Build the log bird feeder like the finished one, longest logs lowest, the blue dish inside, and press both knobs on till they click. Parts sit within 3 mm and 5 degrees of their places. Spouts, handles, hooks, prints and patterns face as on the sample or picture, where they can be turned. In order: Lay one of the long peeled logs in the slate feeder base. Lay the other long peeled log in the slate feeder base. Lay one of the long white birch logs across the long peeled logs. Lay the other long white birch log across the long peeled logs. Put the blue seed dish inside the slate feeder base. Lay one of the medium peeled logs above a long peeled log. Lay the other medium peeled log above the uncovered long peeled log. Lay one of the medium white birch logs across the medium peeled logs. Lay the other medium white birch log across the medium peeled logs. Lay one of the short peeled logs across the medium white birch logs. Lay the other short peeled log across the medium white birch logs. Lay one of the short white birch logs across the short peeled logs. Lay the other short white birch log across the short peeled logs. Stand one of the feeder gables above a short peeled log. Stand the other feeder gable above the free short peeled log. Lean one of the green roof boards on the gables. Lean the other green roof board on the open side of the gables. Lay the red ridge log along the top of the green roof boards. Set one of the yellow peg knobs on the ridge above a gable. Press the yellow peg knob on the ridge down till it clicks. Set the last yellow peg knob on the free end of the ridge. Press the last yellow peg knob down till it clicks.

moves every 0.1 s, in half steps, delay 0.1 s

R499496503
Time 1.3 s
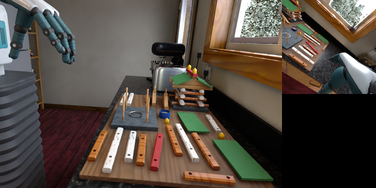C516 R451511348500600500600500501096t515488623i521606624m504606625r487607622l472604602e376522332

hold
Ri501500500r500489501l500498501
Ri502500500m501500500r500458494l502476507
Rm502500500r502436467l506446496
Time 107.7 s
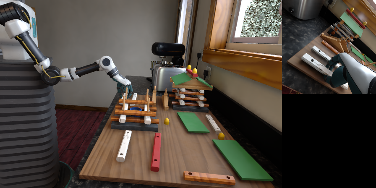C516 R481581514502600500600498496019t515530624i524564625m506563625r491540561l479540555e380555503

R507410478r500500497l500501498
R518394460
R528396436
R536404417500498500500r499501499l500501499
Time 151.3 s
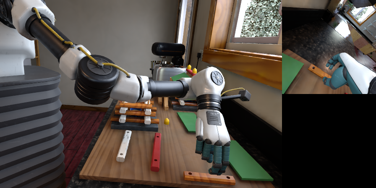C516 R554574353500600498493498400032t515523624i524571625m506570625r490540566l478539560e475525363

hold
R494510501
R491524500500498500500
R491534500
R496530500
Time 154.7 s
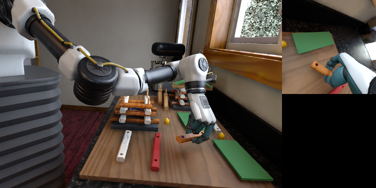C516 R548571388472595515556529423019t515529624i524562626m506563625r490541557l478541552e474525363

R472480591520440508500
R471478589520440508500
R467476584519440506500
R466474583518438504500
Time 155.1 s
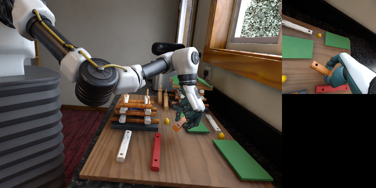C516 R543567405460591513580541456019t515529624i524562626m507563625r490542556l478542551e474527365

R463472582517438503500
R462472580516438501500
R459472577517438498500
R456472572516438496500
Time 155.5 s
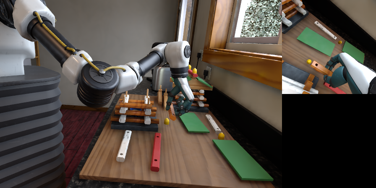C516 R536562421455589504589545498018t515529624i524562626m507563625r490542556l478542551e474529369

R455470570517440494500
R456470567517440494500
R452470565516438492500t504524492r500501499
R451470563517438489500
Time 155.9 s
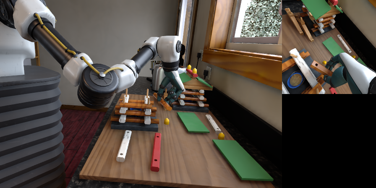C516 R527557434459591496583539540018t515529624i524562626m507563625r490542556l478542551e474531371

R451468559516440487500
R450468557516442487500
R448470556517440485500
R446470552518442482500
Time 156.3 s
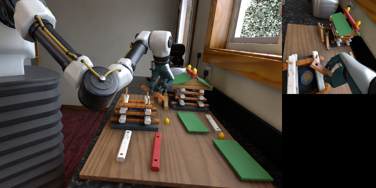C516 R518552446470595491561526575019t515529624i524562626m507563625r490543556l478542551e473534374

R447472550518442482500
R445474546517442480500
R446478543519444479500
R447484541517448480500
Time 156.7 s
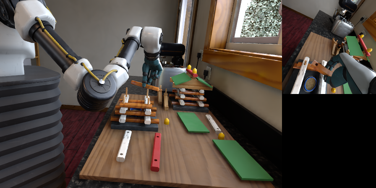C516 R508547455487599494529510595019t515529624i524562626m507563625r490543556l478542551e472536377

R453492535515456481500
R465504524511468486500
R478518514507480492500
R489520505
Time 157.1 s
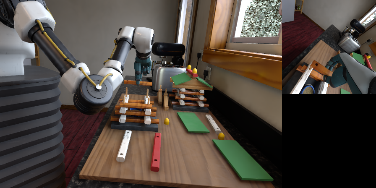C516 R501547461500600501502499600019t515529624i524562626m507563625r490543556l478542551e469540379

R495510503502498499500
hold
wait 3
R499498503
hold
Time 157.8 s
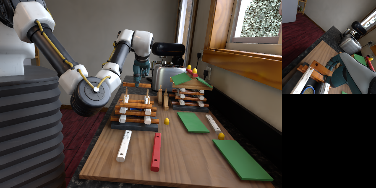C516 R500549462500600502500498600019t515529624i524562626m507563625r490543556l478542551e467541378

R500498504
R499498503
hold
hold
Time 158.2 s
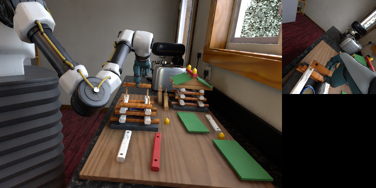C516 R500549462500600502500498600019t515529624i524562626m507563625r490543556l478542551e467542379

Rl501498502
hold
hold
Rl501499501
Rl501499501
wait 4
R498500505
R499502507503502501500
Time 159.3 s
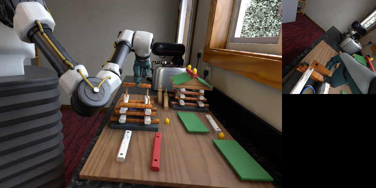C516 R500549462500600502500498600019t515529624i524562626m507563625r490543556l479539553e467542379

R499506507
R499508503
R498510501
R498510501
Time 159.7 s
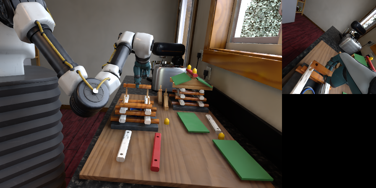C516 R501551463500600503501497600019t515529624i524562626m507563625r490543556l479539553e466543379

R498506501
hold
hold
hold
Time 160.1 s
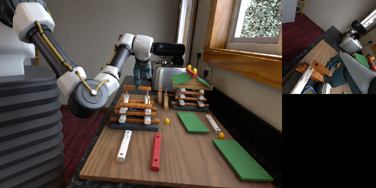C516 R501553463500600503500497600019t515529624i524562626m507563625r490543556l479539553e465543379

R496508502
R496522502
R496536502
R498540501
R498534501
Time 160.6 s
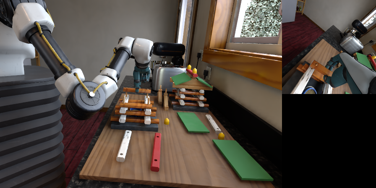C516 R500557463500600503500497600019t515529624i524562626m507563625r490543556l479539553e463545379

R498524501
hold
hold
hold
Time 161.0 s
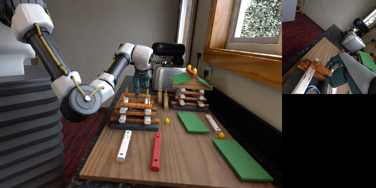C516 R501563463500600504501496600018t515529624i524562626m507562625r490543556l479539553e460547379

Rt502518495i498490497m499492497l500499501
Rt501506499i499497499m500497499
Rt500499500i500501500m500501500l500501500
Rt500497500i500503500m500503500l500501500
Rt500495500i500505500m500505500
Rt500494500i500508500m500507500r500498504l500500502
Rt500497500i500506500m500505500r500499504l501500504
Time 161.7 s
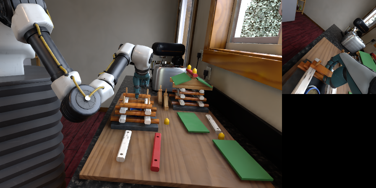C516 R501563463500600503501497600025t515525625i524565626m507566625r490543556l478539553e460547379

Ri500503500r500498507
Rt500501500m499500500l501500504
R497484504r500500504l500500502
R498466501r500500502l500500502
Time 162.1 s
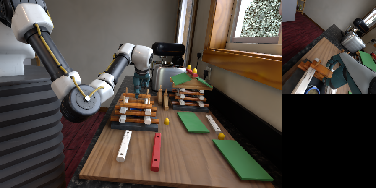C516 R501563463500600503501497600033t515522625i524571626m507570625r490541562l479539558e460547379

R506442495500506500500r500500502
R514432484500512500500
R531438468500520500500r500500502
R546456454500528500500
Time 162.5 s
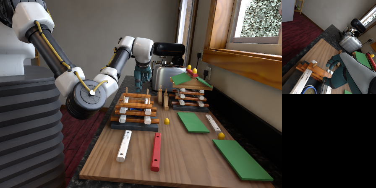C516 R502553461500600503504497600033t515523625i524571626m506570625r490541565l479539560e465542376

R558480446501538502500
R561500444499542503500
R574524442496550506500
R585540438496556509500
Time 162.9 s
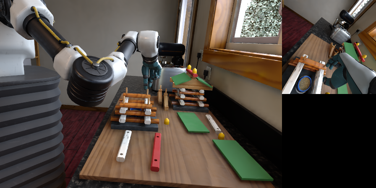C516 R513549451499600503527497596033t515523625i524571626m506570625r490541566l479539560e472523358

R590550434497558508500
R590548430496558505500
R588544421496556502500
R582538418497554499500
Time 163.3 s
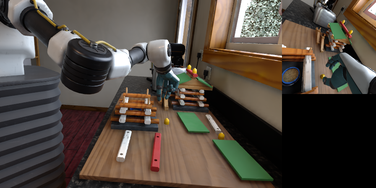C516 R530558438495600502562502578033t515523625i524571626m506570625r490541566l479539560e472515351

R580534410497552495500
R575528410497550495500
R575524405498548492500
R570518408497544490500
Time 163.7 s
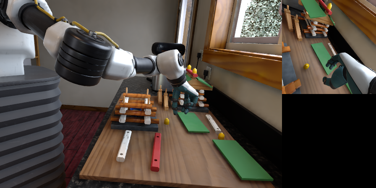C516 R547565420497600502586502551033t515523625i524571626m506570625r490541566l479539560e472509347

R558516421498538492500
R545516439497530495500
R533514459498522496500
R523512475499516498500
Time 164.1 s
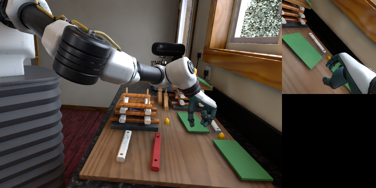C516 R560569404502600501596498527033t515523625i524571626m506570625r490541566l479539560e471510347

R511506490
R501502497
hold
hold
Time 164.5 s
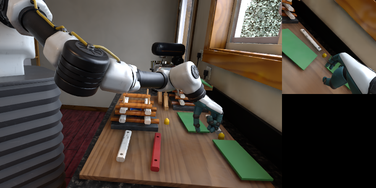C516 R563572400503600501598497520033t515523625i524571626m506570625r490541566l479539560e471515349

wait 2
B501501501
B507506509
B518515522
B529524537
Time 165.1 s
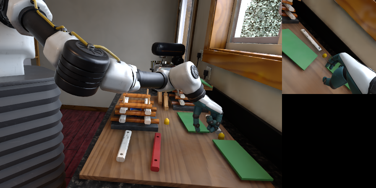C516 R563572402503600501598497521033t515523625i524571626m506570625r490541566l479539560e471515351

B536531546
B537533548
B533529542
B524520530
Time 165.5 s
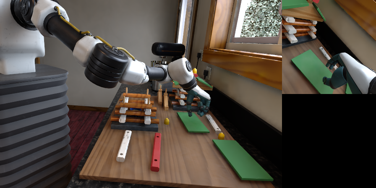C516 R565572443502600501595497532033t515523625i524571626m506570625r490541566l479539560e479516380

B511509514
hold
hold
hold
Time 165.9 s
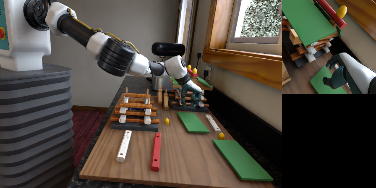C516 R564572462502600501593497537033t515523625i524571626m506570625r490541566l479539560e483514393

hold
hold
hold
hold
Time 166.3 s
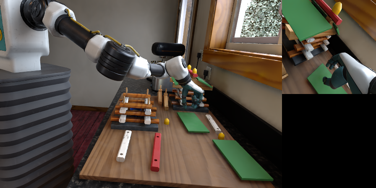C516 R564572460503600501593497537033t515523625i524571626m506570625r490541566l479539560e482515393

hold
hold
hold
R509494491500508500500
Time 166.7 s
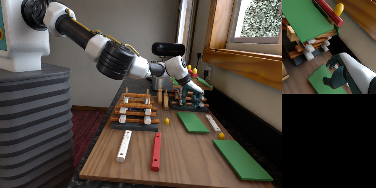C516 R564572460502600501593497537033t515523625i524571626m506570625r490541566l479539560e482515394

R526490480500516500500
R549486464500528500500
R566484453500536500500
R578486442499544498500
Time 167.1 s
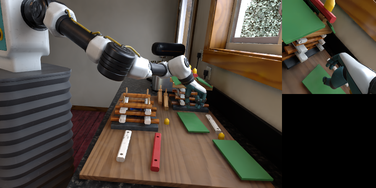C516 R570571456502600501596497528033t515523625i524571626m506570625r490541566l479539560e483517396

R582490440497544499500
R567498450497538499500
R545506466500528500500
R523518479499516498500
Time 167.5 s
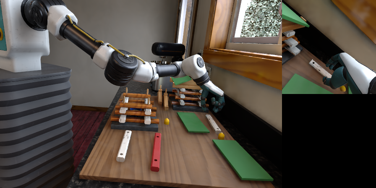C516 R585569445502600500600498500033t515523625i524571626m506570625r490541566l479539560e485523410

R509522491499508498500
R498516496
hold
hold
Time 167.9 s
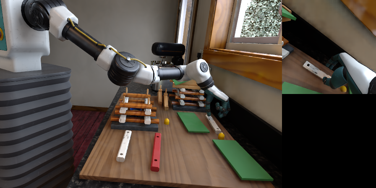C516 R589574443502600500600498492033t515523625i524571626m506570625r490541566l479539560e486526417

hold
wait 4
R496494500
hold
hold
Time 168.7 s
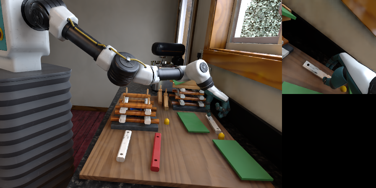C516 R589574442503600500600497492033t515523625i524571626m506570625r490541566l479539560e486526417

hold
R496510500
R496524500
R496536500
R496534500
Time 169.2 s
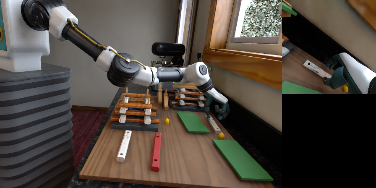C516 R589577442502600500600498492033t515523625i524571626m506570625r490541566l479539560e485526418

R496530502
R496522502
R496512500
hold
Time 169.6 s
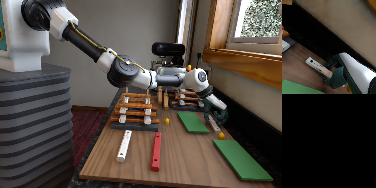C516 R589583443502600500600498492033t515523625i524571626m506570625r490541566l479539560e485528422

hold
hold
Rt499506500i499494500m500495500
hold
Ri500493500m500495500
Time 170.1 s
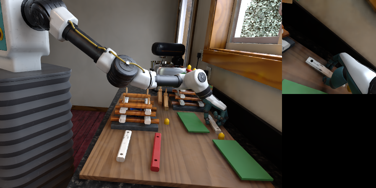C516 R589583442502600500600498492028t515525625i524568626m506568625r490541566l479539560e485529422

Rt500506500i500494500m500495500
Rt500506500i500494500m500495500
Rt500502499i500498499m500499500
Rt501511497i499495498m500497498r500500499l500500499
Rt502519493i498491496m500493496r500500497l501500497
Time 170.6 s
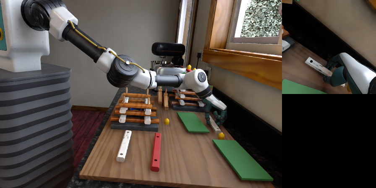C516 R589583442502600500600498492021t515527625i524563626m506564626r490541566l479539560e485529422

Rt502526491i498488496m499490495
Rt502524492r500500497
R496490502i499488496r500500497l501500497
R496476500m500490496
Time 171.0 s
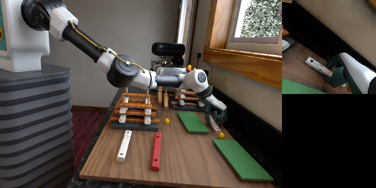C516 R589583442502600500600498492019t515529624i524563625m506563625r490541563l479539557e485529422

R497456499r500500497
R496438500i498488496r500500497l500500498
R494418505500498500500
R492396506r500501497l500501498
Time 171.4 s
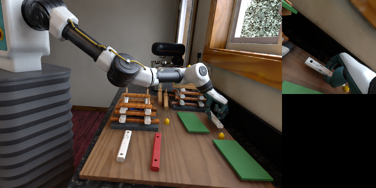C516 R589575443503600500600497492019t515529624i524562625m506563625r491540559l479539554e485527418

R488380513500496500500
R484374522500492500500
R478372531500490500500r499501499l500501499
R473376540500488500500
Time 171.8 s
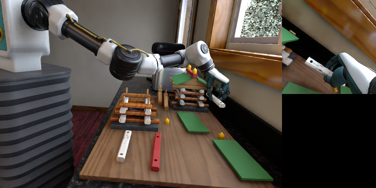C516 R587553446503600500600497496019t515529624i524562625m506563625r491541557l479540552e488519410

R466382553500484500500
R459392566501480502500t503523492r500501499l500501499
R452402578501476502500
R448418587501474502500
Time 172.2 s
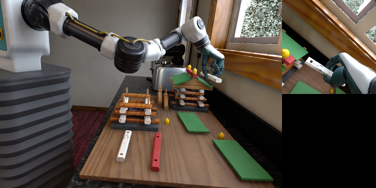C516 R580530457503600500600497507019t515529624i524562625m506563625r490542556l478542551e491512411

R442432597500472500500
R438446603500470500500
R436462607498468501500
R435476610500468500500
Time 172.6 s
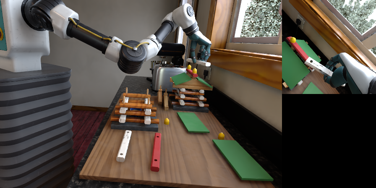C516 R569518476503600501596497527019t515529624i524562625m506563625r490542556l478542551e492515425

R432490613500468500500
R435504610500468500500
R433518611501466502500
R436532607501468502500
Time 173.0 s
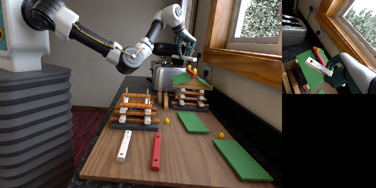C516 R557517498502600501588498547019t515529624i524562625m506563625r490542556l478542551e489521444

R444542592500472500500
R454550573500478500500
R468548548500486500500
R481540525502492499500
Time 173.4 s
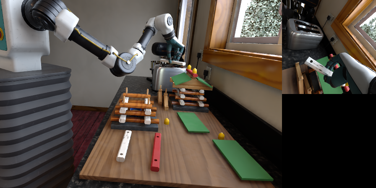C516 R546527516501600501578498562019t515529624i524562625m506563625r490542556l478542551e481527457

R492524511502496499500
R495510503
hold
hold
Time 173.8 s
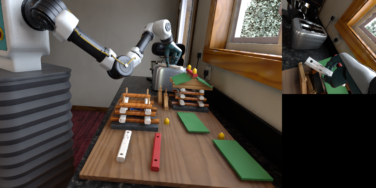C516 R545532518502600502576498564019t515529624i524562625m506563625r490542556l478542551e479531458

R497496499
hold
B500505494
B499513482
B498523468
